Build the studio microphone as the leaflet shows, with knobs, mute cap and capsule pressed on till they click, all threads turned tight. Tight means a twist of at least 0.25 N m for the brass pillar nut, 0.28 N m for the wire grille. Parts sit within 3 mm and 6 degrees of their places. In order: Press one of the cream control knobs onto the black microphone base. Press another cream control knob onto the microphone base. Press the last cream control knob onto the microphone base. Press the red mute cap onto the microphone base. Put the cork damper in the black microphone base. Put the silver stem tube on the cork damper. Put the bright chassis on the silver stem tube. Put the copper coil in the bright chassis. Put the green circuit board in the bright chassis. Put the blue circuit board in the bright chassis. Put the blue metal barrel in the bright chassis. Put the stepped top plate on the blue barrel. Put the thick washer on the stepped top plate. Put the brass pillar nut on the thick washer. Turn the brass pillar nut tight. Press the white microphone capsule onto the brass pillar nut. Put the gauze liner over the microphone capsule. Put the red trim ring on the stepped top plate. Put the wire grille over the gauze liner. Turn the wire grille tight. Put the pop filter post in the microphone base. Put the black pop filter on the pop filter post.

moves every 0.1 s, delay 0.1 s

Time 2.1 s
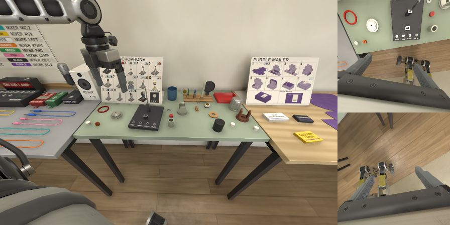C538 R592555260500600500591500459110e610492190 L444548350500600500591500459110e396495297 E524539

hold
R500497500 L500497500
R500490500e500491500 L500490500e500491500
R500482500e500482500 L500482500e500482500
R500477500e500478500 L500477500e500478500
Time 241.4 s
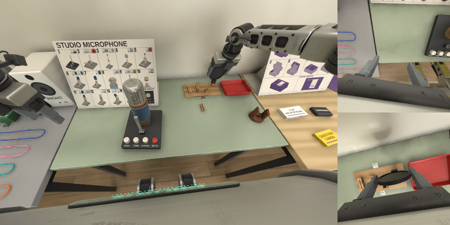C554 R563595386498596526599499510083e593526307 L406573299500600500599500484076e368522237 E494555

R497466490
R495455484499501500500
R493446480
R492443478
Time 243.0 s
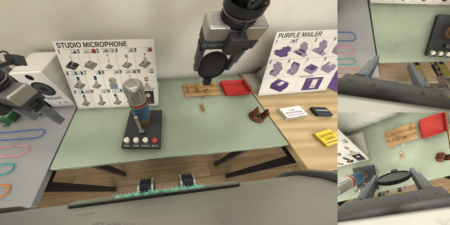C554 R527549326500596527600499504083e599499295 L406573299500600500599500484076e368522237 E494555

R442500473499501501500
R440501479500502501500
R438501482
R438501483500501501500e435488510
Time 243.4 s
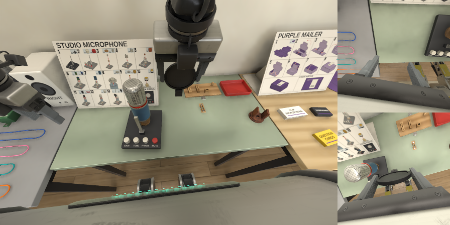C554 R502549315500596527600499502083e577490304 L406573299500600500599500484076e368522237 E494555

R439501483e436490503
R441505484500501501500
R451519487
R465532490500501501500
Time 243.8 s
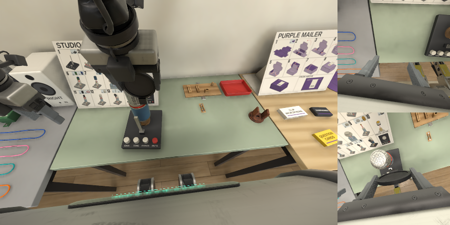C554 R479550309501596527600499500083e549486307 L406573299500600500599500484076e368522238 E494555

R482534495
R494528499
R499516500
hold
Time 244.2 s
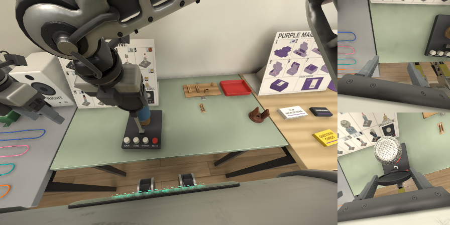C554 R470564306500596527600500499083e538492308 L406573299500600500599500484076e368522237 E494555

hold
hold
R501502500
R501504500499499500500
R500506500
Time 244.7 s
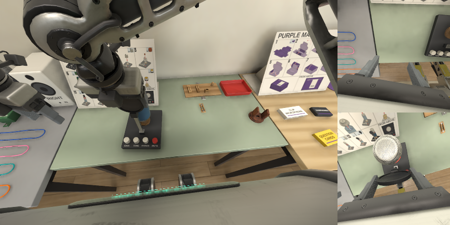C554 R470564306500596527600500499083e537492308 L406573299500600500599500484076e368522237 E494555

R500506501
R500504500
hold
hold
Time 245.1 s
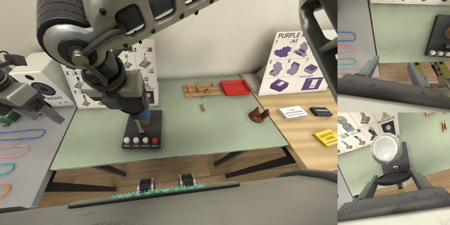C554 R470567306500597526600500500083e537494309 L406573299500600500599500484076e368523237 E494555

hold
R500504500
R500508500
R500509500
R500508500
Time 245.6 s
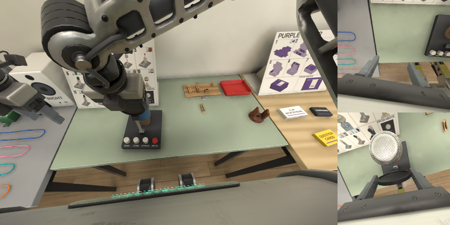C554 R470568306500597526600500500083e537494309 L406573299500600500599500484076e368523237 E494555

hold
hold
R500501500500500500510
R500501500500500500509
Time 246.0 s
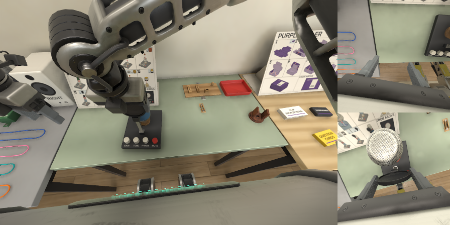C554 R470570306500596526600500500083e537495310 L406573299500600500599500484076e368523237 E494555

R500498500 L500500500500500500534
R500488500
R500476500
R500469500e506484493
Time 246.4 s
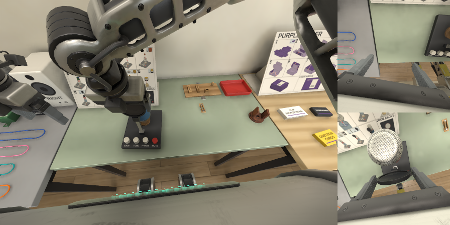C554 R470568306500597526600500500092e537494309 L406573299500600500599500484110e368522237 E494555

R504468501
R518470502499498500500
R534474504498497499500
R549481505496495499500
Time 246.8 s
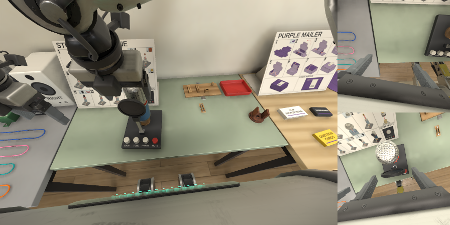C554 R473555307499597526600500501092e543488307 L406573299500600500599500484110e368523237 E494555

R558489506496494499500
R562495506495494499500e566508494
R563499506495494498500e566512489
R563501506495494498500e565517484
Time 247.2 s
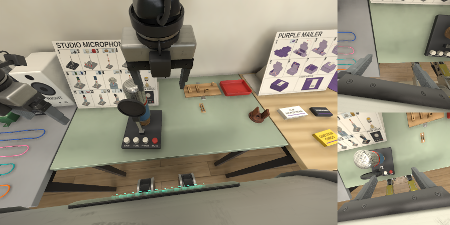C554 R497549309498598520600500510092e569489306 L406573299500600500599500484110e368523237 E494555

R564501507495494498518e563521478
R564502507495494498500e560524472
R563505506495494498500e555526467
R562512506496494498500e549529464
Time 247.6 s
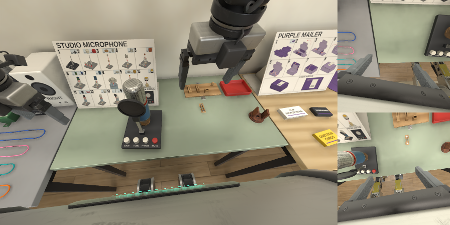C554 R524549312498599513598500519110e597498297 L406573299500600500599500484110e368523237 E494555

R560519506496494498500e542531463
R558527506496494498500e536532462
R555532506496495498500e529531463
R553535505496495498500e522527464
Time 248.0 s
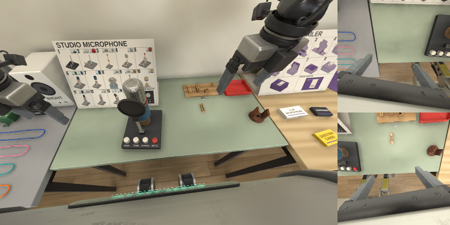C554 R550557314498600507596500528110e616512280 L406573299500600500599500484110e368522237 E494555

R550534505496495499500
R540528504497496499500
R528520503
R515510502499499499500
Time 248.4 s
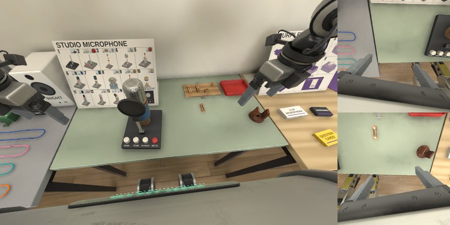C554 R571570316499600501594501535110e624522266 L406573299500600500599500484110e368522237 E494555

R505503501
R500501500500500499500
hold
R500500500
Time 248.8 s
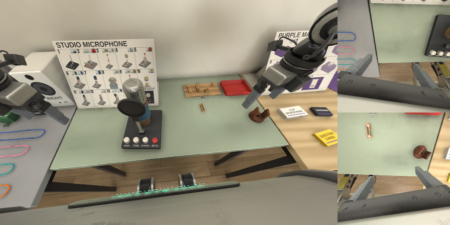C554 R575573316500600500593500536110e624523264 L406573299500600500599500484110e368522237 E494555

hold
hold
hold
hold
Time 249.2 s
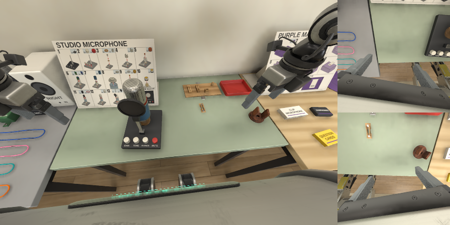C554 R575573316500600500593500536110e624523264 L406573299500600500599500484110e368522237 E494555

hold
hold
hold
hold
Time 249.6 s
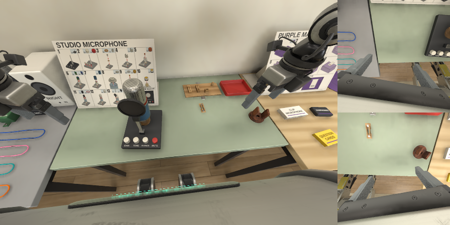C554 R575573316500600500593500536110e624523264 L406573299500600500599500484110e368522237 E494555

done
